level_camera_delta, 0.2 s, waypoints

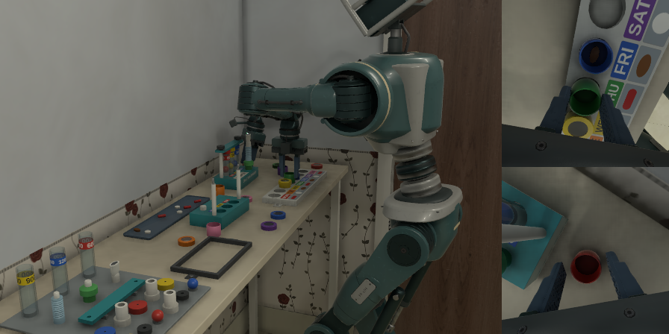R -21 522 2030, -24 97 -10, -39 0 92, 52. L 122 508 1821, 0 100 0, 93 0 -38, 37. Base. Camera 557, 0 26 97, 100 1 0

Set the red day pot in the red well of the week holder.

R500505501500500500482 L500510500500500500497
